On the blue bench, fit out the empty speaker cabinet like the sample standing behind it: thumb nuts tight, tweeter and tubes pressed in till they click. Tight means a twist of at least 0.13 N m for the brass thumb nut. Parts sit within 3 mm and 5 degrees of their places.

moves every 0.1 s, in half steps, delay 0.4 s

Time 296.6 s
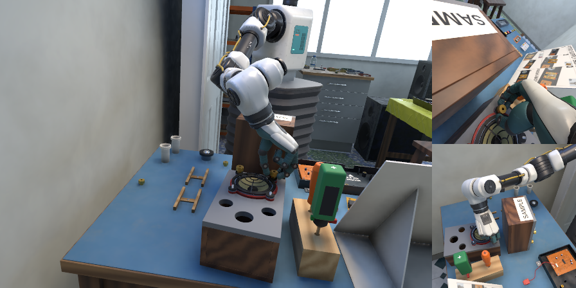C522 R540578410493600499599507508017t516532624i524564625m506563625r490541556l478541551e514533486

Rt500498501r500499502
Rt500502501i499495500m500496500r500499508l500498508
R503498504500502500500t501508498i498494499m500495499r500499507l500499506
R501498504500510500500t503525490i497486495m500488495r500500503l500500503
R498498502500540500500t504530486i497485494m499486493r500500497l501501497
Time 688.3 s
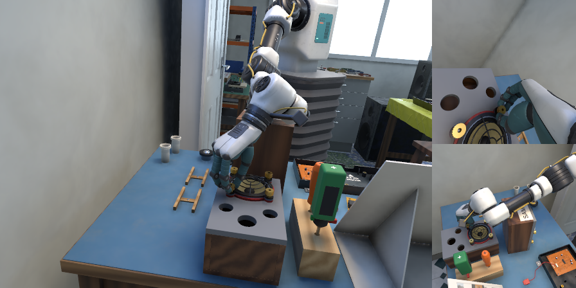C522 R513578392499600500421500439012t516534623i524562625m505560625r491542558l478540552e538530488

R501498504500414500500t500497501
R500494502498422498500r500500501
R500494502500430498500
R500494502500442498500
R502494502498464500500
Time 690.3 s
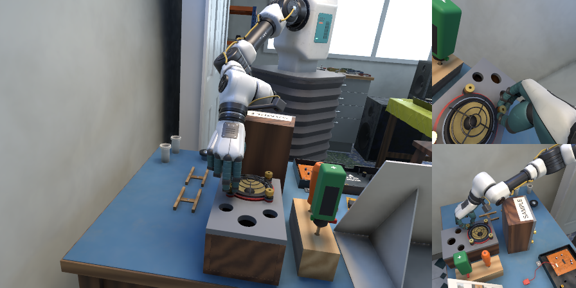C522 R513578392501600500478500402009t514536623i524559625m506561624r490540563l479539557e516525497

R502494502498542502500
Rt503510497r500501498l500501498
Rt503509497m500495498r500501498
Rt503507498i499495498m500496499
R501496504500502500500t502506498i499496498m500497499l500501499
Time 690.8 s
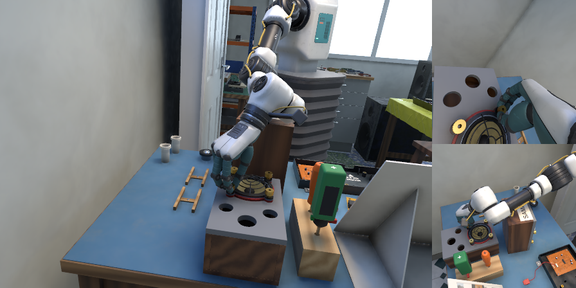C522 R514578392500600500418500443006t515538623i524558625m506559624r490541559l479540553e536530489

R501496504500516500500r499501499
R501496504500528500500m500497499l500501499
R502496502500524500500t502508498i498495499
Rt502511497i498493498m500495498
Rt501511496
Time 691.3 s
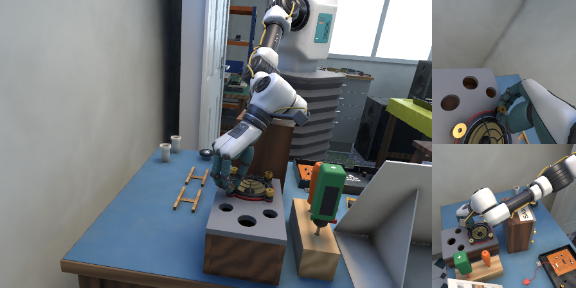C522 R514578392500600500416500446008t515536623i524559625m506560624r490542557l478541552e538530488

Rm500495498
Rt501509498i499495499m500496499
Rt501508498i499496499m500497499
Rt501508498
Rt501504499i500498499m500498499
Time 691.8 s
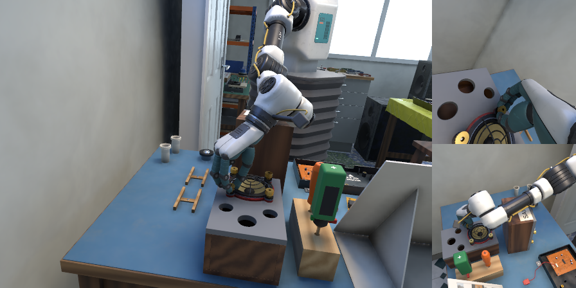C522 R514578392500600500410500457007t515537623i523558625m506559624r489543556l478542551e543528484

Rt500502500i500499500m500499500
R501496504500496500500t500499500i500501500m500501500
R499496504500474500500t500497500i500503500m500503500
R499496506500438500500t500494500i500505500m500505500
R499496504500408500500i500504500m500503500r500499503l501499503
R499496504500392500500
R499498506502392500500r500499505l501499504
R501500506500400498500t499498501r500499505l501499504
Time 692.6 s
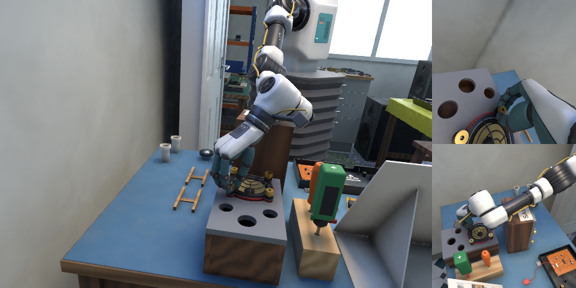C522 R514578392500600500412500452010t515535624i524560625m506560625r490543556l477542551e541528486

R501500504500408498500t499497501r500499505l501499504
R500498502500418498500r500499504l501499503
R500496502500424500500l501499502
R500494500500430500500
R500494502498446500500r500500501l501500501
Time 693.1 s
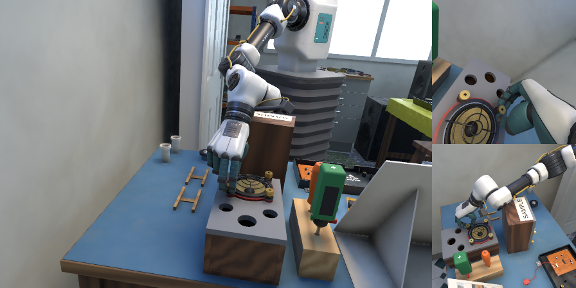C522 R513578392500600501473500404016t516533624i524564625m506564625r490541561l478540555e518527497

R503494504498468498500
Rl500500501
hold
hold
R501496504500504502500t500504500i500496500m500496500
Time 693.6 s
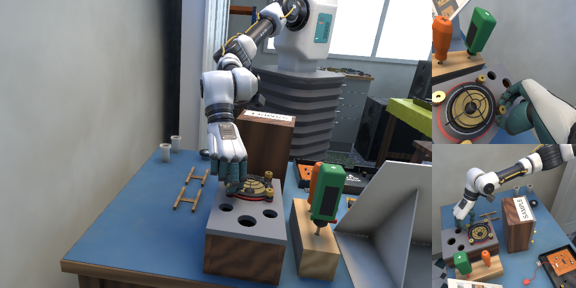C522 R513578392500600500532500405019t515530624i524564625m506564625r490540565l479539558e515520493

R501496504500508502500t500505499i499498500m500499500
R501496504500528500500t500504500i500496500m500497500
R503496504500550500500t500505498i499497499
R503496504500566500500t501510497i499495498m500495498r500500497l501500498
R505496503500574500500t501508498m500497499
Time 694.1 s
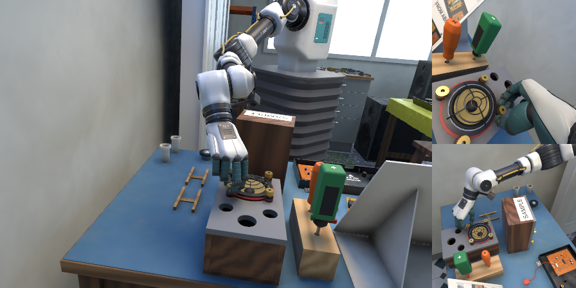C522 R513578392500600500537500407018t515530624i524563625m506563625r490540566l478539559e515519493

R503494504500580500500t502508497m500496498l501501497
R503496504498588500500t502508497i499495498r500500497l501501497
R502496502498596500500
R502494502500602500500r500500497l500500498
R502494502500604502500t501508498i499495499m500497499r500501497l500500498
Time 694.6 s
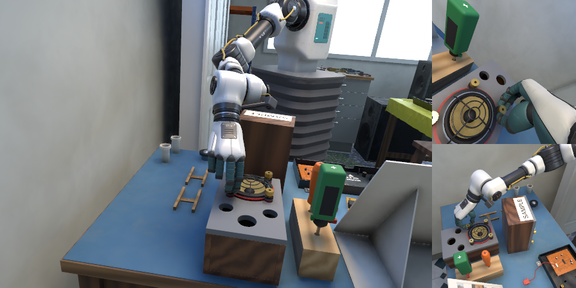C522 R513578392500600501498501400010t514536623i523561625m506560625r490540564l479539558e515524497

R502494502500578502500t501509498i499495499m500497499l500500498
R502494502500542502500t501507498i500496499m500498499r500501497l500501498
Rl500501498
Rt502506498i500497499r500501498
Ri499497499l500501499
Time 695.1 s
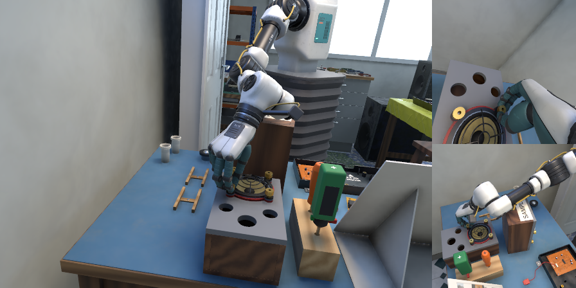C522 R513578392501600500429501430006t515538622i523559624m506558624r490540560l479540554e532531491

Rr500501499
Rm500498500r500501499l500501499
Rt502508498i499496499m500497499
R500494502t502508498
hold
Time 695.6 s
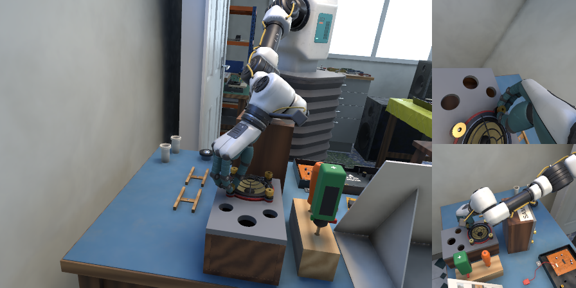C522 R514578392500600500417501444006t515537623i524558624m506559624r490542557l479541552e538530488

R500496502
Rt501507498i499496499m500497499
Rt501506498i499497499m500498499
R500496502500504500500
R500496502500518500500t501505499m500498500
R500496502500530500500t501505499m500499500r500500501l500500501
R503496504500524500500t502506498i500498500
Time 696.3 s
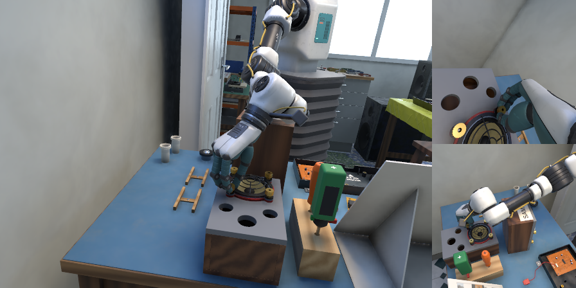C522 R514578392500600500417500444008t514536624i524559625m506559624r490543556l479542551e538529487

Rt502506498i500499500l500499501
Rt503505499r500500501l500499501
Rr500499502l500499501
Rt502503500m500499500l500500501
Rt501502499i500499500r500500501
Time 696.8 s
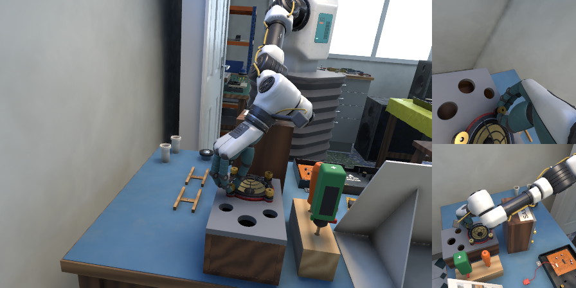C522 R514578391500600500410501456009t513535624i524559625m506560625r490543557l479542551e543527484

R501496504500498500500t499500500i500501500m500501500r500501499l500500499
R499496504498474500500t499498500i500503500m500503500l500500499
R499496504498438500500t500497500i500504500m500504500
R497496505500408500500t500496500m500502500r500499501l501499502
R499496504500392500500m500501500r500498503l501499503
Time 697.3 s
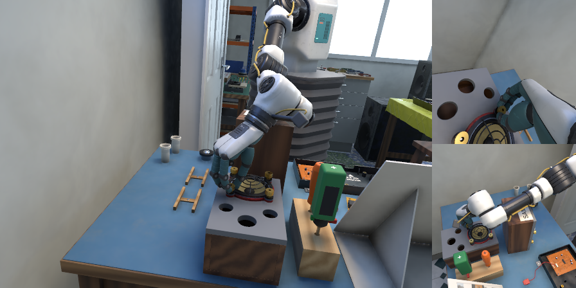C522 R514578391500600500410501456008t515536624i524559625m506559625r490542558l478541553e543527484

R501496504500392500500t500497500i500501500m500501500r500498505l501499504
R503498504500400500500t500498500i500501500r500499505l501499505
R502498502500410500500r500499505
R502496502500418498500
R500494502498426498500l500500502
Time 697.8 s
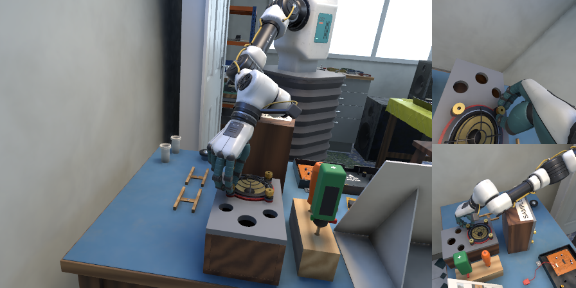C522 R513578392500600500451500413016t515532624i524563625m506563625r491541559l478540554e527530494

R498494502500430500500
R500494502500446500500r499500501
R503494504500468500500
hold
R501496506
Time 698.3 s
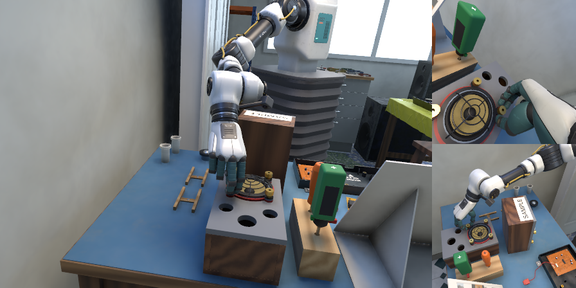C522 R513578392500600500519500402018t515531624i524564625m506564625r491540565l479539559e514522496

hold
hold
hold
hold
R503496506
hold
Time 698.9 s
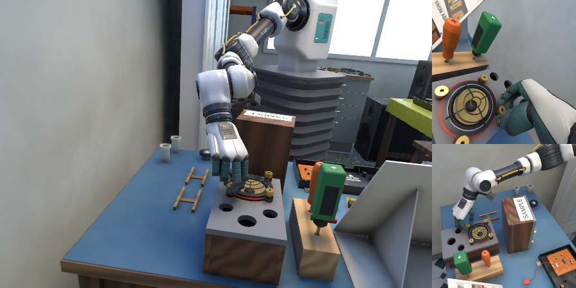C522 R513578392500600500537500407018t515531624i524564625m506564625r490540566l479539560e516519492

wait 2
R503496504500502500500t500503500i500496500m500496500
R503496504500508500500
R503496504500528500500t500501500i500498500m500499500
R501496506500550500500t501504499i499498499m500499499r500500499l500500499
R503496506498566500500t501510497i499496498m500496498r500500497l500500497
R503496504498574500500t502516495i499492497m500493497l501500497
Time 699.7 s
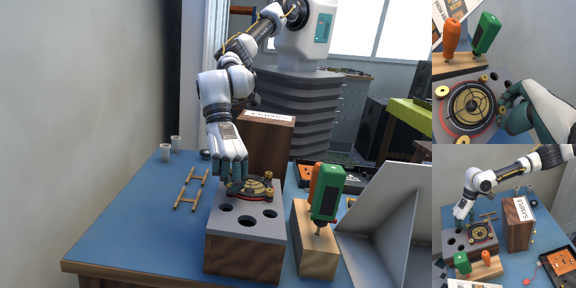C522 R513578392500600500537500407017t515531624i524563625m506563625r490540566l479539560e516519492

R505496503500582500500t502514496r500500497
R504496501500588500500t502512496m500493497r500500497l501501498
R504496501500596500500i498493498l501500498
R502494502500600500500t504511496r500500497l500500498
R500494502500602500500r500501497l500500498
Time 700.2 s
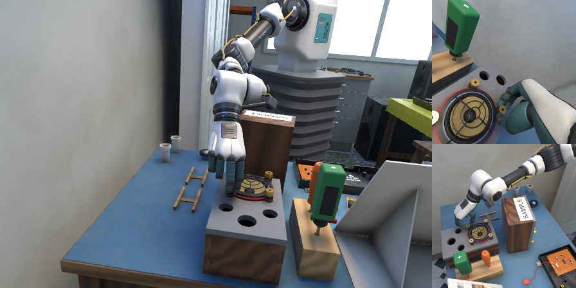C522 R513578392500600500499500400010t514536623i524560625m506561624r490540564l479539557e514524497

R502494502500580502500
R502494502500544502500t503512496m499495498r500501497l500501498
Rr500501498l500501498
hold
Rr500501499l500501498
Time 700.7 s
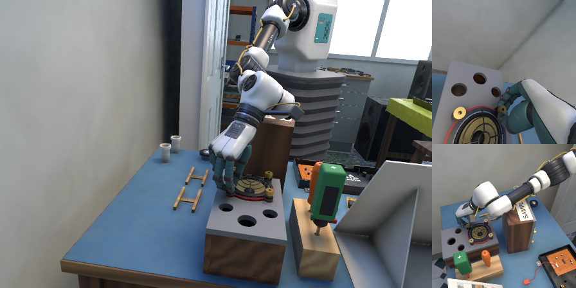C522 R514578392501600500429501430006t513537623i524558624m506559624r490540560l479540555e532531491

hold
Rr500501499
Rt503506498i499497499m500497499
R499496504498498500500t500499500i500501500m500501500r500500501l500499501
Rt500498500i500502500m500502500r500499501
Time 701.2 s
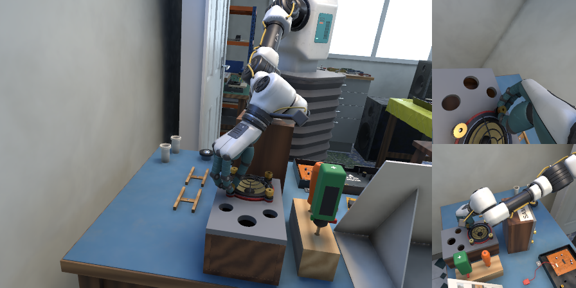C522 R514578392501600500417501445008t511537623i524558625m505560624r490541557l478541552e538529487

R501496504500496500500t499496500i500504500m500504500
R501496504500476500500t500497500i500503500m500501500
R499496506500440500500t501497501m500501501r500499503l501499503
R497496507500410500500t502496502i500502501m501501501r500499505l501499505
R499498506500398500500t502496502r500499506
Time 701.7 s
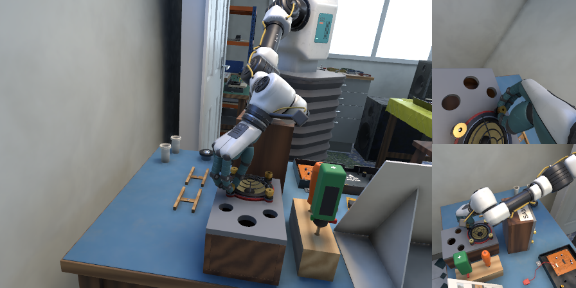C522 R514578392500600500417500444009t512536623i524559624m505561624r490542557l478541552e538530488

R501500504500402500500t502497501i500502501r500500505l501500504
R503500504500406500500r500500504l501500503
R502498502500414498500
R502494502498422498500
R500494502500428498500
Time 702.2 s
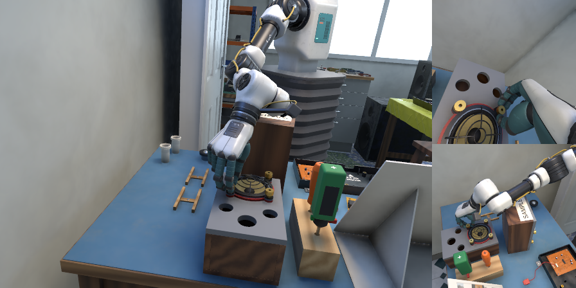C522 R513578392500600500453500412016t514532624i524563625m506564625r490540562l478539556e523529495

R501494504500438500500
R502494502500460500500
R503496504
hold
hold
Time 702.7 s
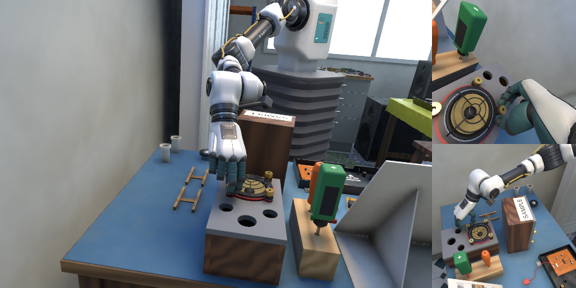C522 R513578392500600501520501402019t515530624i524564626m506564625r490540566l479539559e514521495

R501494504498502500500t500502500i500497500m500498500
Rt500505500i500494500m500495500
hold
R503496506500502500500t500505500i500496500m500495500
Rt501506498i499496498m500498498
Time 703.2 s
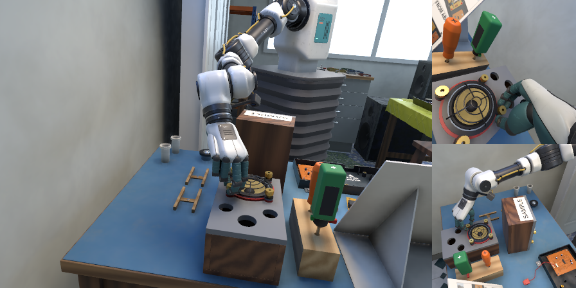C522 R513578392500600501537501407019t515530624i524564626m506564625r490540566l479539559e516519492

R501496506500506500500t502514495i498493497m500494497r500500497l500500498
R503496506500518500500t503519492i498490496m499492495
R503494504500532500500t502519493m499491496l501500497
R503494504500528500500t502519493i498489496m499490496r500500497
Ri498489496l501501498
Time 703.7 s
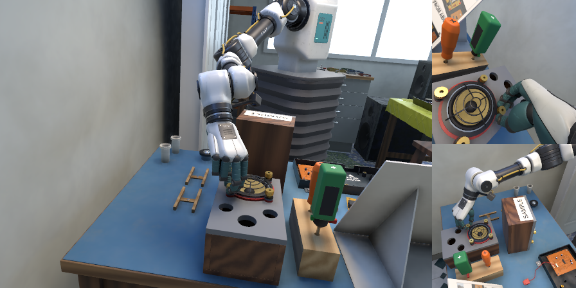C522 R513578392500600500536500407012t515533625i524560626m506560626r490540566l479539559e515519493

Rr500500497l500500498
Rr500500497l500500498
hold
R503494504500510500500r500501497l500501498
R503494504500528500500
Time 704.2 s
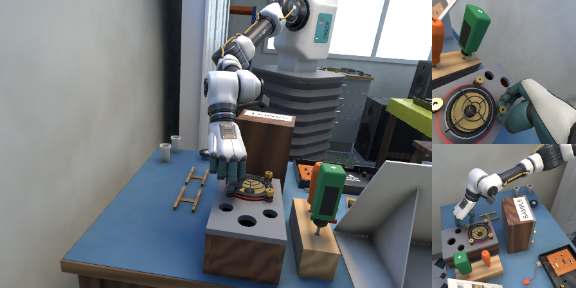C522 R513578392500600500520500402008t514536623i524559625m506559625r491540561l479539556e514521495

R503494504498534500500
R503494504498524500500t504519493r499501499l500501499
hold
hold
Rt506519493r500501499l500501499
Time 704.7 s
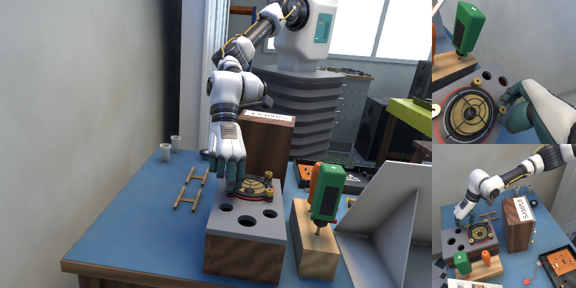C522 R513578392500600500509500400008t513536623i524558625m506559625r491541557l479540552e514522496

R501494504500502500500
R501494504500518500500
R501494504500534500500
R503494504500532500500
Rt508518493r500501500
hold
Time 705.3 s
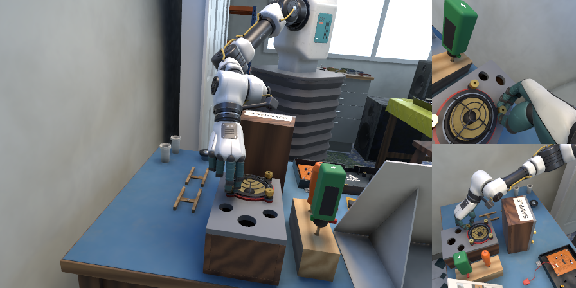C522 R513578392500600500502500400008t512536623i524558625m506559625r490542556l478542551e514523497

hold
hold
R501494504500520500500t510520492i497490496m500489495
R501494504500536500500t510522491i497489496m500488494
R501494504500532502500
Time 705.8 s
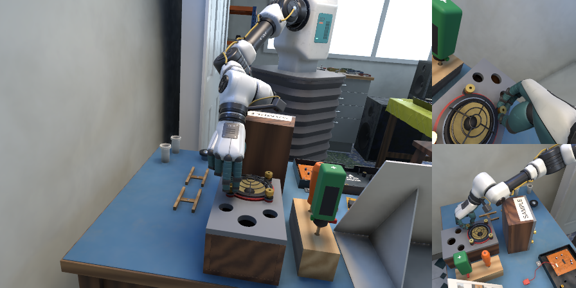C522 R513578392500600500485500401007t512536623i524557625m506559625r490543556l478542551e516525498

hold
R501494504500504500500
Rt509520492
hold
R501494504500510500500t509519493i498490496m499489495
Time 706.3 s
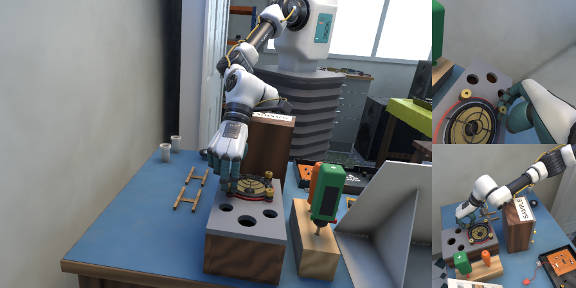C522 R514578392500600500469500405007t513536623i524558625m506560625r490543556l478542551e518527497

R501494504500530500500
R503494504500536500500
R503494504500524502500
hold
Ri498491497
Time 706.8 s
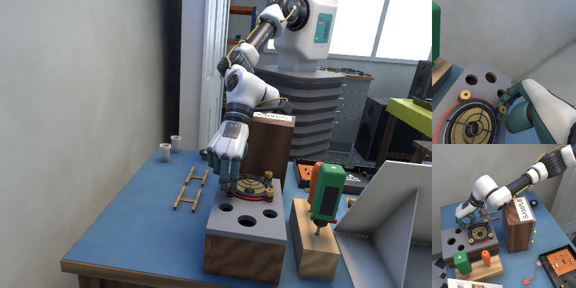C522 R513578392500600500465500406007t513536623i524557625m506559625r490543556l478542551e519528497

hold
R501496504500504500500
R500496502500520500500t505515494
R502496502500534500500t502514495m500492497
R502494502500530500500t498505499i499495499m500496499
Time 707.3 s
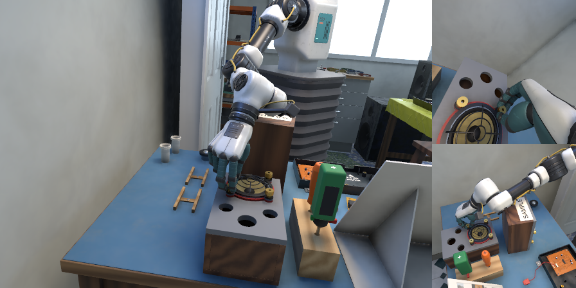C522 R514578392500600500453500412005t516538623i524556625m506558624r490543556l478542551e523530496

Rt497505499i499496499m500497499
R501496504t496506498i499497499m501497499
Rt497506498i499498499m501497499
Rt497503499
Rt499502500i500499500m500498500
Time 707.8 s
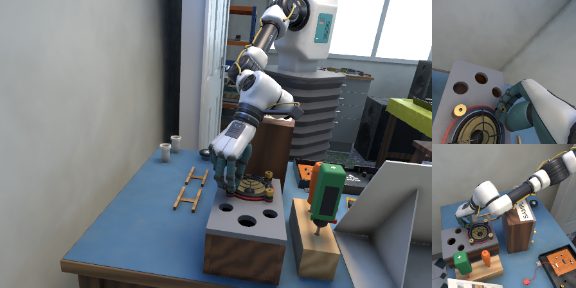C522 R514578392500600500438500421003t520538624i524555625m505557625r490543556l478542551e528531494

Rt500501500i500499500m499499499
Rt501498500i500501500m499501499
Rt500496500i500504500m499503499
Rt499493500i500508500m500506500r500499502l500499502
Rt498494500m501503500r500499505l501499504
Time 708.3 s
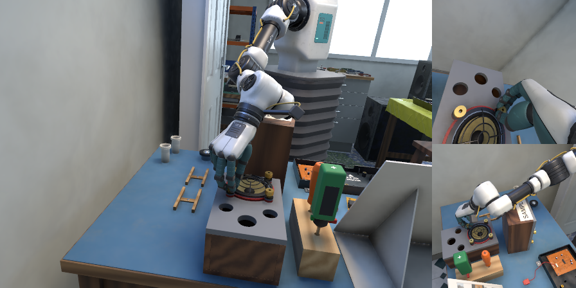C522 R514578392500600500438500421003t518538624i524555625m506558626r490543556l478542551e528531493

Rt497494500i499505500l500499504
Rt497495501r500499505l501499505
Ri500501500r500499505l501499504
Rt498497501
Rr500499503l501499502
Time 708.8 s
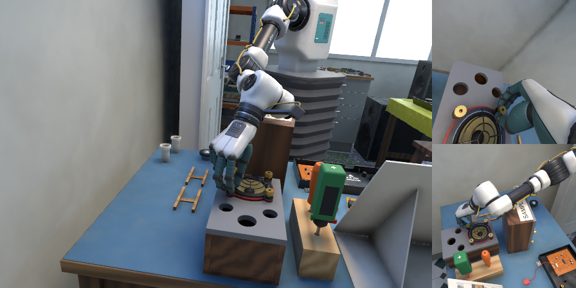C522 R514578392500600500438500421014t518534623i524562625m506564625r490542559l478541554e528531493

hold
Rl500499501
R502502502500494500500
R500502502500462500500
R501502504500426500500
R499502504500408500500
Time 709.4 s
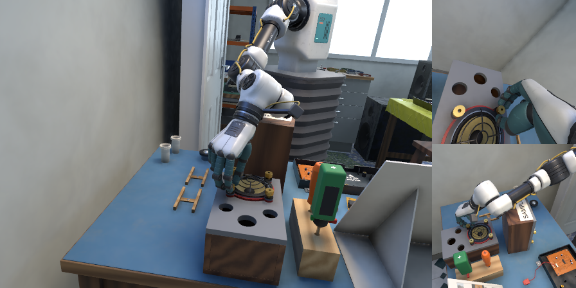C522 R513577392500600500438500421018t515531624i524564625m506564625r491540566l479539559e528530493

R499500504500408500500
R501498504498416498500
R502496502498422498500
R502494502498428500500
R502492502498442500500
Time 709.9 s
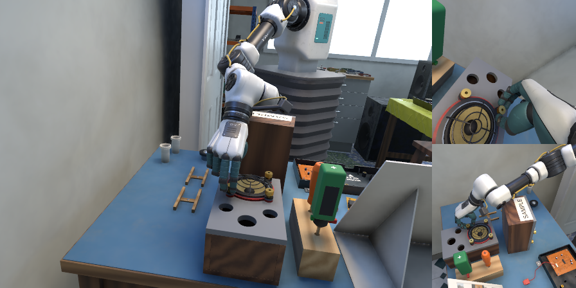C522 R513578392500600501478501402017t516532624i524564625m506564625r491540566l478539559e519527497

R502492502498466500500
R503494504
hold
hold
Rt500504500i500496500m500496500
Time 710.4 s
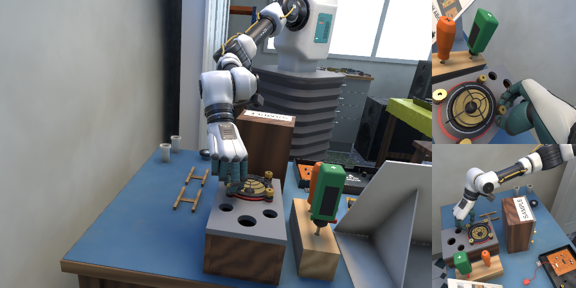C522 R513578392500600500535500406019t515530624i524564625m506564625r491540566l478539559e515520494

R501496504
R501496504500502500500t500505500i500495500m500495500
Rt500502500i500498500m500498500
R501496504500502500500t500505498i499498499m500498499
R501496504500506500500t501511496i499495498m500496497r499500497l501501498
R501496504500526500500t501515495i498493498m500494497
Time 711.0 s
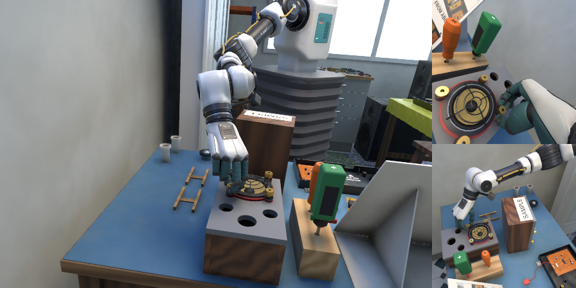C522 R513578392500600500537500407014t515532624i524561625m506561625r491540566l478539559e516519493

R503494506500548500500t501513496i499493498l501501497
R503494504500562500500t502513496i499493498m500494498r500500497l501500498
R503494504500562500500i499492497l500500498
R503494504498542500500t505513496m499492497r500500497l500500498
Rt506516494i498492497m499491496r500500497l500500498
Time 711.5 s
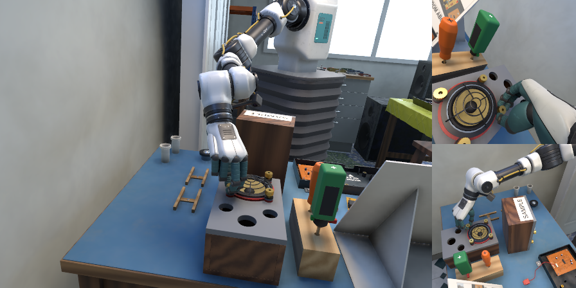C522 R513578392500600500531500405010t515535623i524560625m506559624r490540564l479540558e515520494

R501494504500506500500t507518493i498491497m499489495l500501498
Rt508520493r500501497l500501498
Ri498490496l500501498
Rt508519493l500501498
hold
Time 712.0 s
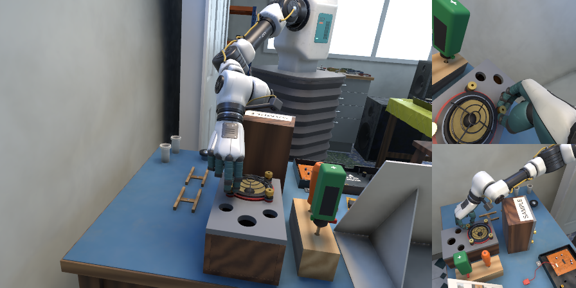C522 R513578392500600500493500400009t512535623i524559625m506561625r490540560l479540555e514524498

Ri497489496r500501499l500501499
R504494501
hold
Rt509519493r500502499
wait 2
R504494501500522500500t509523490i496487495m499489495
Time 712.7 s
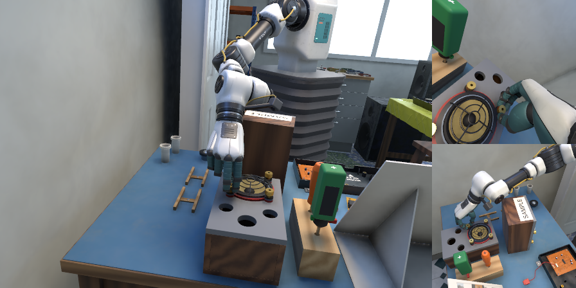C522 R513578392500600500492500400008t513536623i525559625m506559624r490541557l478542551e515524498

R504494501500542500500t509524489i496486494
R504494501498540500500t509525489
Rt507524489
Rt503522490i498487495
Rm501491496
hold
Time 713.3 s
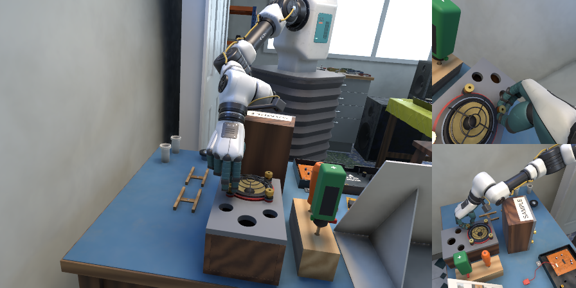C522 R513578392501600500480500402007t515536624i524559625m505558624r490543556l478542551e517526497

Rt501522491i498488496
R502494502t500512496i499494498m500496498
Rt499501500i500499500m499500500
Rt500497500i500502500m499502500
Rt500496500i500504500m499504500
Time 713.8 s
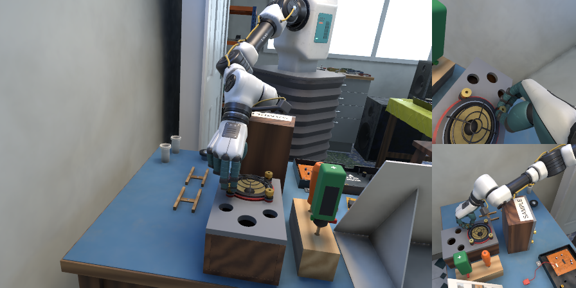C522 R513578392500600500472500404002t519539623i523556625m506556624r490543556l478542551e518527497

Rm500504500
Rt500497500i500502500m500503500
hold
Rt498498500i500501500m500502500r500499503l501499503
Rt497497501i500502501m501503501r500497506l501499504
Rt497497501i500503501r500498507l501499504
Rt498497501m501502501r500498506l501499504
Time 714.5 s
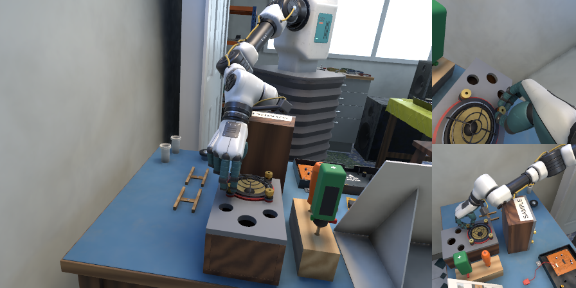C522 R513578392500600499472500404011t519534623i523561625m505560624r490543556l478542551e518527497

Ri500501500l501499503
Rl501499503
R501498504500496500500
R501500504502470500500
R500500502502440500500
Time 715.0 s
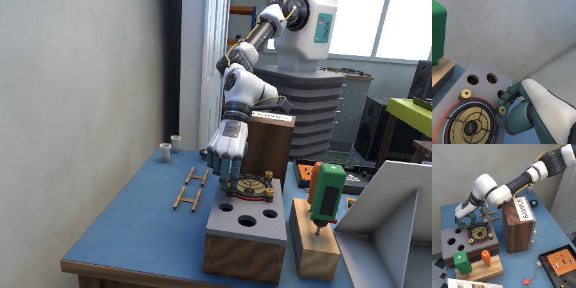C522 R514578392500600499472500404016t516532624i524563626m506563625r491541563l478541556e518527497

R498498502500424500500t499499500r499500501
R498498502498426500500t499498500l500499501
R498494502498432500500m500501500
R503494504498448500500r500500501
R505492503498472500500
